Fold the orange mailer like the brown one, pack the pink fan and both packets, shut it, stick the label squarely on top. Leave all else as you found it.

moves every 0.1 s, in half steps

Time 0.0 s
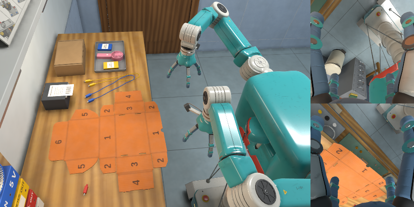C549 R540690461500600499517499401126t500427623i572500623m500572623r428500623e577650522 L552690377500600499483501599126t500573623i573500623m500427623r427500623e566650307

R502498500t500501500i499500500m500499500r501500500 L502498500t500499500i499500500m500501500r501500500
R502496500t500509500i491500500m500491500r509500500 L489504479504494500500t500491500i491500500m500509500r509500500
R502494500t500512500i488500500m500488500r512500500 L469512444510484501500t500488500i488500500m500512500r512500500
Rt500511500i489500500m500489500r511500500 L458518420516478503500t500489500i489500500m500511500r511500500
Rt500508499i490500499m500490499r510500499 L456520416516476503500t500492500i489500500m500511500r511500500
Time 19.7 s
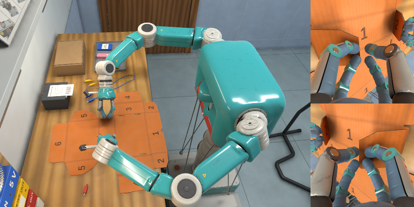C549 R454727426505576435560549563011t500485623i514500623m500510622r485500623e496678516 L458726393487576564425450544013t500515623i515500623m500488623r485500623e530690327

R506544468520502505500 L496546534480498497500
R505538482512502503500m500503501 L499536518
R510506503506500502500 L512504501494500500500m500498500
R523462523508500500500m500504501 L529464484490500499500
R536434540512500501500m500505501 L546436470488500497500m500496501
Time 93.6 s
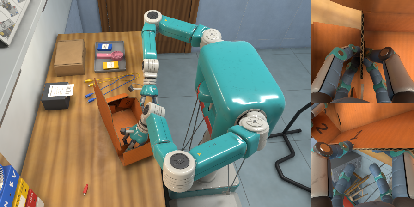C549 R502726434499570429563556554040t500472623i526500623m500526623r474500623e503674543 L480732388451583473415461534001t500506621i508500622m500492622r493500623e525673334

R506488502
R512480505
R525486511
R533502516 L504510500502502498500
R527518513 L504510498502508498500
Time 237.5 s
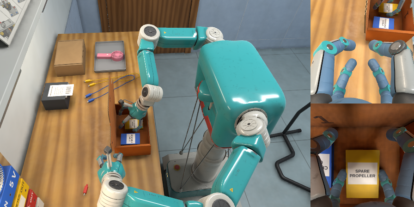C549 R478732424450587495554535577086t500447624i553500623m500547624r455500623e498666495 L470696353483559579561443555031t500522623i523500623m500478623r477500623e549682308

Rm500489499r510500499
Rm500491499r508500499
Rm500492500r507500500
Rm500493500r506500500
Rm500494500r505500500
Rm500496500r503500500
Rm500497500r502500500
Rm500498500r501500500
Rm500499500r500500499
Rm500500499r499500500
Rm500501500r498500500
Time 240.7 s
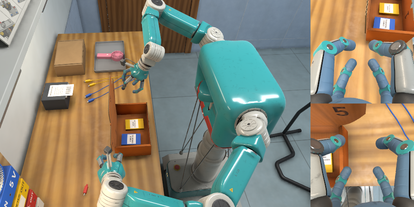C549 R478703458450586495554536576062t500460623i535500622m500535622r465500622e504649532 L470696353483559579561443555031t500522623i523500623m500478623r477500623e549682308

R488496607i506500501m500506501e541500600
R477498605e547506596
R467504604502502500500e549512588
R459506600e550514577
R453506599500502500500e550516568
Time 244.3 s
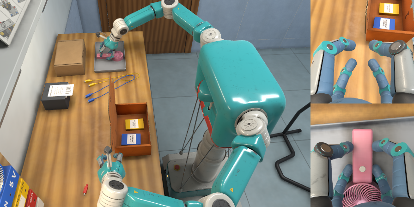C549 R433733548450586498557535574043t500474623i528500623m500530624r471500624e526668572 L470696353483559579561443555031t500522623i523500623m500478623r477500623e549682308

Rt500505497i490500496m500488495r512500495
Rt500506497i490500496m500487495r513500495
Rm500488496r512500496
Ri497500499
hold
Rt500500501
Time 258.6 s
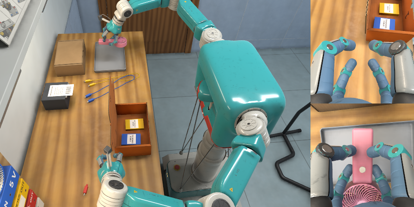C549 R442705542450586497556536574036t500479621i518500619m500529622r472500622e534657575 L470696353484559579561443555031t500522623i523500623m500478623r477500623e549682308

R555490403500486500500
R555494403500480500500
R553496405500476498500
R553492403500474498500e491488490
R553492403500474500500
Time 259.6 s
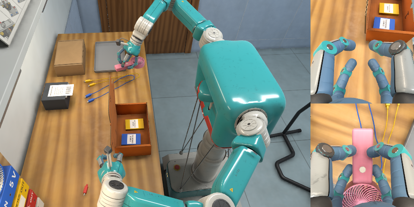C549 R471703489456587476518535592036t500479621i518500619m500529622r472500622e526654568 L470696353483559579561443555031t500522623i523500623m500478623r477500623e549682308

R547494399500474500500
R541494398500476500500
R531494396500474500500
R520494393500474500500
R512494391498474500500e450498419
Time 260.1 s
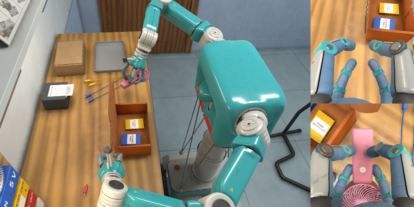C549 R479702460463587466495535594036t500479621i518500619m500529622r472500622e512652551 L470696353483559579561443555031t500522623i523500623m500478623r477500623e549682308

R506494392498474500500
R502496392500476500500
R500494392500476500500
R500494392500474500500
R502496394500474502500
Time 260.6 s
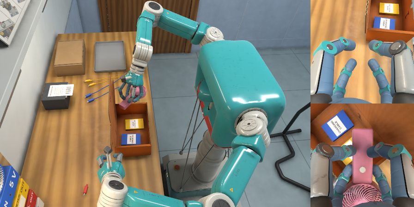C549 R479702429473587458473535590036t500479621i518500619m500529622r472500622e501654526 L470696353483559579561443555031t500522623i523500623m500478623r477500623e549682308

R502502394500474502500e485512407
R501514398498476500500e491516410
R500542416498482500500e492534422
R501570440500490502500
R502590468500496502500
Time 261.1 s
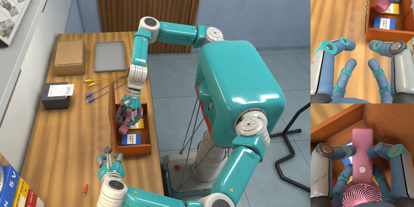C549 R479714406480587454458535584036t500479621i518500619m500529622r472500622e498661503 L470696353483559579561443555031t500522623i523500623m500478623r477500623e549682308

R501596490
R502572502
R502538504
R504516502
R502508500
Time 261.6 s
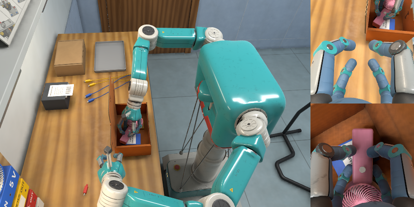C549 R479728406480587454458535584036t500479621i518500619m500529622r472500622e497670501 L470696353483559579561443555031t500522623i523500623m500478623r477500623e549682308

Rt500496501i504500502m500493498r506500498
Rt500489502i513500504m500502500r497500500
Rt500484502i518500504m500508501r491500501
Ri516500503m500509501r491500501
Ri510500501r492500501
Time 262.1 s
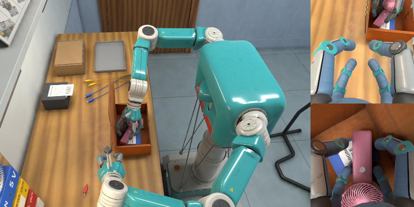C549 R479728406480587454458535584056t500465623i533500623m500535623r465500623e497671501 L470696353483559579561443555031t500522623i523500623m500478623r477500623e549682308

R502498502m500503500r497500500
hold
R502498500
hold
R502494500
R502484500
R502468500
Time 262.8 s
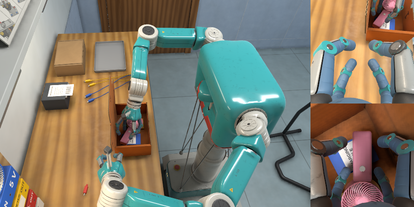C549 R479727406480587454458535584061t500463623i538500623m500538623r462500623e497670501 L470696353483559579561443555031t500522623i523500623m500478623r477500623e549682308

R502444500
R504424502t500504500i495500500m500496500r504500500 L502496506
R513410509t500511500i488500500m500488500r512500500 L500496530
R521408523498498500500t500511500i488500500m500488500r512500500 L497498554
R517420549494494500500t500511500i489500500m500489500r511500500 L498496542500502500500
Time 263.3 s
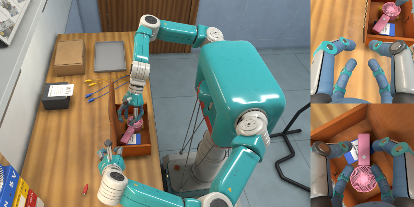C549 R482705410480586453457536583042t500473623i528500624m500528623r472500623e498659505 L469696361484559579561443555031t500522623i523500623m500478623r477500623e548682309

R508440574490490501500t500503499i494500498m500494498r506500498
R501464590486488503500t500502500i496500500m500497500r503500500e508498614 L502496502
R495480598484486503500t500502500i496500499m500497499r503500499e514516621
R491490603484484503500t500506499i492500498m500492498r508500498e524524623
R489492605482484503500t500499500i499500500m500499500r501500500
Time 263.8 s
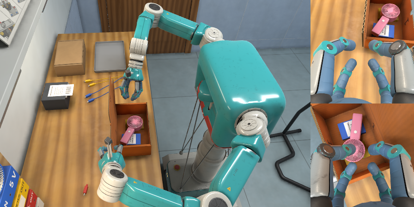C549 R481698435485578439446545571028t500479622i520500622m500520622r480500622e502660535 L469696361484559579561443554031t500522623i523500623m500478623r477500623e548682309

R489490603482484503500t500503499i495500499m500495499r505500499
R489492603484484503500t500499501i504500501m500503501r497500501 L502496500
R487494603484484505500t500500501i503500501m500503501r497500501
R481494599484484505500
R462494580484484503500m500502501
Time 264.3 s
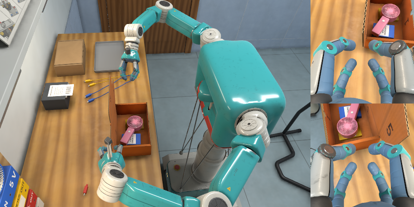C549 R477697462493567426435553554031t500478623i522500623m500522623r478500623e516669562 L469696361484559579561443554031t500522623i523500623m500478623r477500623e548682309

R437496553484486503500
R420498508486488503500
R419500476490490503500
R451500475496494502500
R485498491
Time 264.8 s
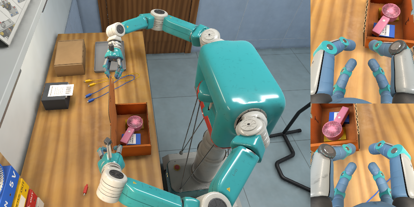C549 R460696462499559419430557542032t500478623i522500623m500523623r477500623e510678556 L469696361484559579561443555031t500522623i523500623m500478623r477500623e548682309

R502496500
hold
hold
hold
R509496472500498500500t500505500i495500500m500495500r504500500e491494486 L499496528500502500500t500495500i495500500m500505500r505500500
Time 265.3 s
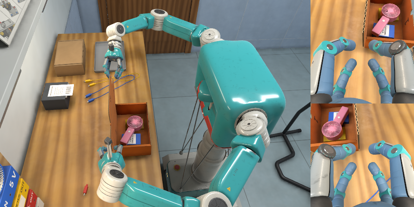C549 R460696463499559419430557543032t500478623i522500623m500523623r477500623e510678556 L469696361484559579561443555031t500522623i523500623m500478623r477500623e548682309

R513496445500496500500e480494469 L497496550
R510498457t500505500i495500500m500495500r504500500e487496479 L496498538500502500500t500495500i495500500m500505500r505500500
R505498484t500505500i495500500m500495500r504500500 L499498516t500495500i495500500m500505500r505500500
R504496494t500505500i495500500m500495500r504500500 L502498508t500495500i495500500m500505500r505500500
R502496494t500505500i495500500m500495500r504500500 L502494506t500495500i495500500m500505500r505500500
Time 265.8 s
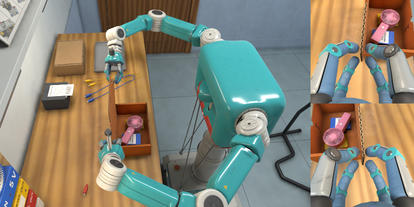C549 R461696454500559419429557541016t500486623i515500623m500516623r483500623e507677551 L468696369485559580562443554016t500514623i515500623m500485623r485500623e545683311

R502498494t500505500i495500500m500494500r505500500 L502496506t500495500i495500500m500505500r505500500
R502496496t500505500i495500500m500494500r505500500 L502498508t500495500i495500500m500505500r505500500
R504496496t500505500i494500500m500494500r505500500 L502498508t500495500i495500500m500505500r505500500
R504498496500502500500t500502500i494500500r505500500 L502498506500498500500i494500500m500501500r506500500
R506498496500512500500t500500499i499500499m500499499r505500500 L504496504500490500500t500501500i499500500r506500500
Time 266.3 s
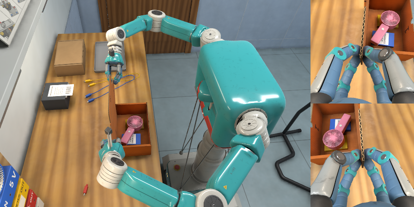C549 R461696453499559419430557543006t500491624i509500624m500511624r490500623e507677551 L468696371484559579561443555007t500508624i510500624m500488624r491500624e545683311

R510498497500522502500i500500499r505500500 L510498503500478500500i500500499m500500499r506500499
R516496497500530502500r506500500 L516498505500468500500t500495497i492500496m500509496r506500496
R520496499500534500500t500507497i488500494m500488494r508500495 L520496505500464500500t500487493i483500490m500518490r514500490
R524496497498536500500t500513494i479500489m500479488r516500489 L520496507500464500500t500482490i475500484m500526484r522500484e551476471
R526494495498536500500t500517490i474500483m500472482r522500483 L522496509500464502500t500482489i476500484m500526483r523500484e547470476
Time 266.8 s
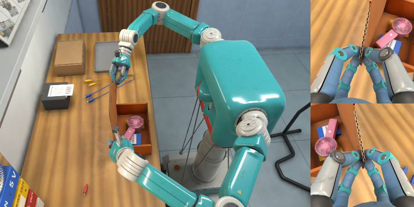C549 R465697452477559423443556560004t500492623i508500623m500510623r493500623e512669557 L471696371463559572543443570004t500508623i508500623m500490623r493500623e556680304

R528494495500536500500e508476506 L525496511500464502500e545466480
R528496491500536498500m500475483r522500483e504470498 L525496513502466500500
R525496487498532498500e497472488 L523494517502468500500m500524484r522500484
R529496482500528500500t500512493i482500488m500481488r517500488e489492483 L525496523500472500500t500487493i482500489m500519489r518500489
R529496476500524500500t500504498i493500497m500493497r506500497e483498477 L524496529500476500500t500496498i494500497m500506497r506500497
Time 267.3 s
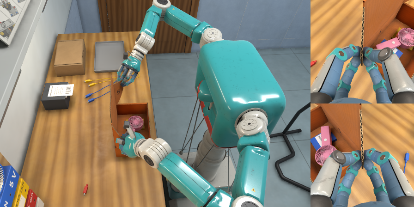C549 R472696450453559435466556575002t500493623i508500623m500508623r492500623e512662556 L478696375441559555518443580003t500507623i508500623m500491623r493500623e565671300

R527496471498520500500t500499500i501500500m500501500r499500500e478500467 L522496533502482500500t500501500i501500500m500499500r499500500
R526496465500514500500t500498500i502500500m500503500r498500500e474506461 L520496537502486500500t500502500i502500500m500497501r498500500
R522496463500510500500t500500499i499500499m500501500r501500499e474508459 L514496541500490500500t500499499i499500499m500499500r502500499
R516496461t500499499i499500499m500502500r501500499e476506455 L506496544t500500499i498500499m500498500r501500499
R512496461t500497499i500500498m500505500r500500498e480502463 L504496540t500503499i499500498m500496500r500500498
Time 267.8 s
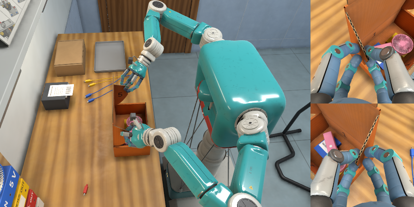C549 R476696443444559441477557579008t500489623i514500624m500510623r484500626e507663547 L481696382435559548507443582008t500511624i514500624m500489623r485500626e563669301

R515496481500490500500t500491499i506500498m500509500r495500497 L511496521500512502500t500509499i505500499m500491500r495500497
R518496507500480500500t500494500i502500499m500505500r501500496 L518498497500520502500t500505499i500500499m500497500r502500495
R518496531502474502500t500491501i507500500m500508501r497500496 L521498475498524500500t500510500i507500500m500492500r496500495
R514496547502474502500t500495501i508500501m500506500r496500497 L522498457498526500500t500504500m500495500r497500496
R515498557500476500500t500494500i511500500m500508500r493500500 L523498447498524500500t500507500i511500500m500491500r492500500
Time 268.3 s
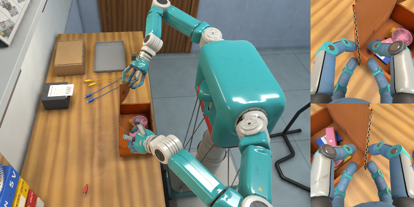C549 R479696448453559434465557575027t500479623i521500623m500519623r480500621e512662555 L486696378443559557520442579026t500521623i520500623m500481623r481500621e570668299

R515496557500478498500i506500500 L525492449498520500500i507500500m500494500r494500502
R510484542501492486500t500489500i510500501m500512500r489500502 L521470471498502492500i503500500
R503472524501508474500t500482500i516500501m500518500r482500501 L514448493495484484500
R501468516500514468500t500477500i521500500m500523500r477500501 L508440508493476480500i499500500r500500501
R503468514502516468500 L503438514493472478500
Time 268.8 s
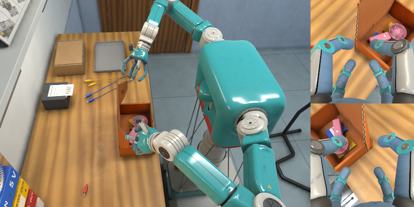C549 R482692458466565432473563573064t500460623i539500623m500538623r462500623e520657564 L490687372447566553512443582036t500525623i526500623m500476623r475500623e575662299

R503466514502516468500t500491500e504476494 L497440520495472480500
R499466512500516466500e502478492 L491442524495472480500
R495468510500516468500i502500500 L486448531493474480500
R490470507500514468500 L480452537493474480500
R484474503500514468500 L478456539495472480500
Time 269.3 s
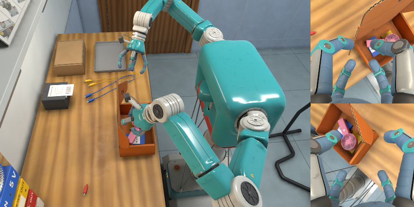C549 R481684461478574437504565576083t500451623i548500623m500548623r452500623e520652561 L487673379450579535479449584036t500525623i525500623m500476623r475500623e557655307

R480478497502516468500 L476458539495472480500e433458558
R476484491502516468500 L476460541493472480500
R473488489500514468500 L474460541493472480500
R471492487500514468500 L470464542495474480500
R471494485502516468500 L468470544495474480500
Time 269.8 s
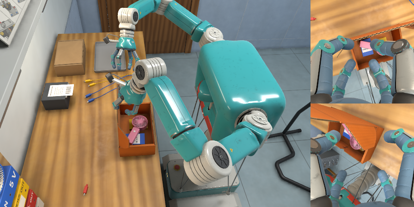C549 R474680459495580440538557573083t500451623i549500623m500548623r452500623e513652552 L479662391461590517446463576036t500525623i525500623m500476623r475500623e540644325

R473496485502516468500 L466480544493472480500
R471496487500516468500 L462488546493474482500
R471496487500516470500 L451500555495478486500
R471494485500516470500 L445510557495482490500
R471494485500514468500 L466508536498490494500
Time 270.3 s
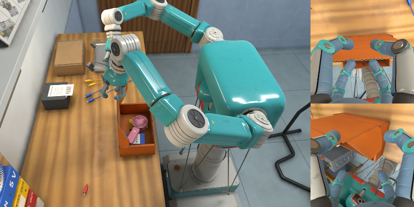C549 R466679455510580440561543567083t500451623i549500623m500548623r452500623e506653541 L468662403472596505428475565036t500525623i525500623m500476623r475500623e527639350

R473496487500514470500
R487496489501510482500 L502496498
hold
hold
hold
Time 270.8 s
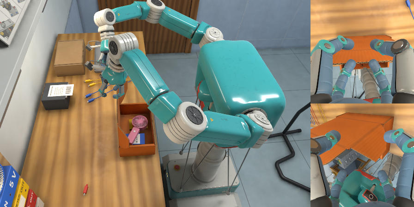C549 R463679453517578440571533562083t500451623i549500623m500548623r452500623e503654535 L467662405472596505427476564036t500525623i525500623m500476623r475500623e527639353

R502498500
hold
hold
L504494500
hold
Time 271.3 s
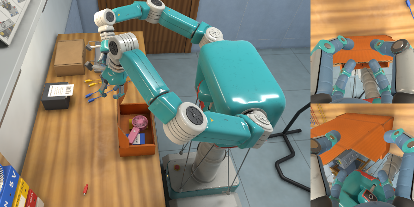C549 R463679453517578440571533562083t500451623i549500623m500548623r452500623e504654535 L467662405472596505427476564036t500525623i525500623m500476623r475500623e527639353

L502496500
hold
hold
L521504527t500496500i496500500m500504500r504500500
L537512550m500505500r505500500
L528524539t500496500m500505500r506500500
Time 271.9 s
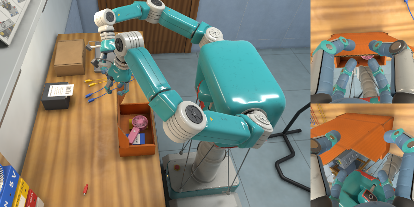C549 R463679453517578440571533562083t500451623i549500623m500548623r452500623e504654535 L471664411472596505427475564030t500522623i522500623m500479623r479500623e526639354

L511534513t500496501i496500501m500505500r506500500
L502530498500500502500t500496501i496500501m500505500r506500500
L502518500500500506500t500495500i496500500m500505500r506500500
L504508502t500494500i494500500m500505500r506500500
L504500500500500502500t500494500i494500500m500505500r506500500
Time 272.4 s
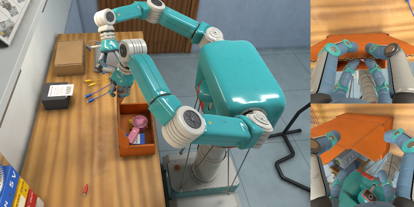C549 R463679453517578440571533562083t500451623i549500623m500548623r452500623e504654535 L472670412469595505428474564016t500515623i517500624m500485623r487500624e526641351

Lt500495500i494500500m500505500r506500500
L502496500498500502500t500494500i494500500m500506500r506500500
L504496502498500508500t500494499i494500499m500506499r507500499
L508498502499500516500t500499500i494500500m500506500r502500499
L512500499499500522500t500498499i497500499m500502499r503500498
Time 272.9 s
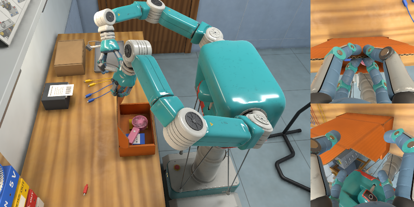C549 R463679453517578440571533562083t500451623i549500623m500548623r452500623e504654535 L472670412461592504430468564008t500511625i511500624m500490624r491500625e527641349

L516502501497500526500t500493496i494500496m500507496r509500495
L524504503496500530500t500490495i491500494m500509494r511500494
L530508504496500534500r511500495
L532514504496500536500
L532518504496500536500
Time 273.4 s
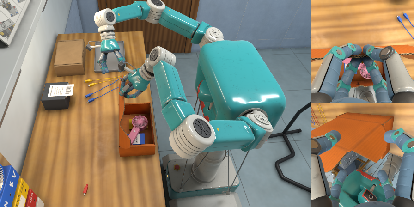C549 R463679453517578440571533562083t500451623i549500623m500548623r452500623e504654535 L478672412437578501441452565007t500511624i511500623m500491623r492500624e530640342

R500498500 L530526502496500534500e507498488
L526534503496500534500e502500496
L520540503494500534500
L514544501494500534500i491501496m500506497r509501496
L510546499496500534500i492501496m500508496r508501496
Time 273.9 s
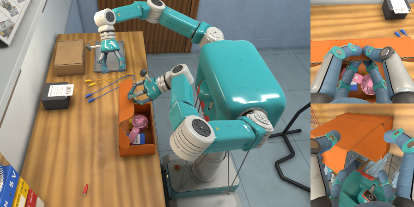C549 R463679453517578440571533562083t500451623i549500623m500548623r452500623e503654535 L484679413413548499463436567004t500509624i510500623m500492622r493500624e530640342

L508544500496500534500
L502542500496498534500
L498542500496498534500e470534534
L494542498496498534500i492501496r510501495e474524539
L490540497496500532500t500495498i493501497m500507496r508501496e480512543
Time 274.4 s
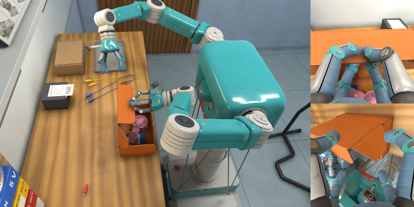C549 R463679453517578440571533562083t500451623i549500623m500548623r452500623e503654535 L484688413401516498487429569005t500508623i511500623m500491624r491500625e524647350

L486536497497500518500t500499499i497500499m500503498r503500498e488502537
L482530497t500501500i501500500m500500499r500500499e495492526
L484526497t500503500i502500500m500500499r499500499e497496514
L490516497t500504500i503500500m500499498r499500498e501492510
L504498496501498490500t500505500i503500500m500499498r499500498e512468507
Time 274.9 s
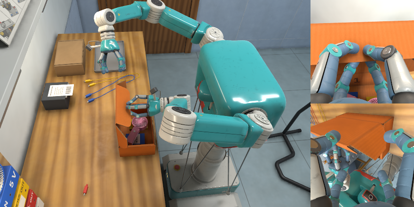C549 R463679453517578440571533562083t500451623i549500623m500548623r452500623e503654535 L481693413401510498491429570012t500512623i516500623m500486624r486500625e522646356

L518476497501498484500t500509500i506500500m500494499r493500497e526446503
L522460499503498478500t500507500i507500500m500493499e535442484
L518452501505500474500t500504500i507500500m500495500r495500499e538450470
L516452503503500482500t500501500i504500500m500498500
L518452503499500490500i499500501
